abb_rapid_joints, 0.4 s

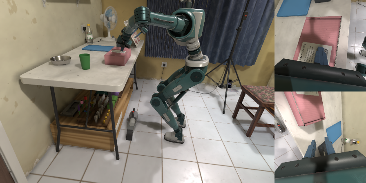R joints 92 35 -90 128 47 -84 -5, 464 -59 920, 70 14 -70, 69 12 71, 30. L joints 108 54 -125 114 82 -27 -22, 496 146 832, 42 -51 -75, -91 -19 -37, 0. Torso joints 281. Base. Camera -39 1388 1153, 26 -84 -47, -95 -32 4
T_ROB_R: MoveAbsJ [91.9,34.5,-89.6,127.7,47.1,-84.4,-4.9], vmax, fine, tool0;
T_ROB_R: g_MoveTo 30.2;
T_ROB_L: MoveAbsJ [107.7,54.3,-124.9,114.1,82.5,-26.7,-22.2], vmax, fine, tool0;
T_ROB_L: g_MoveTo 0.0;
Set_torso [280.6];
Set_base [0.0,0.0,0.0];

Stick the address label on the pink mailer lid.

T_ROB_R: MoveAbsJ [91.9,34.4,-89.6,127.8,47.1,-84.6,-4.8], vmax, fine, tool0;
T_ROB_L: MoveAbsJ [112.6,57.8,-123.7,116.8,87.8,-33.3,-25.9], vmax, fine, tool0;
T_ROB_L: g_MoveTo 0.3;
Set_base [0.1,-0.1,0.0];
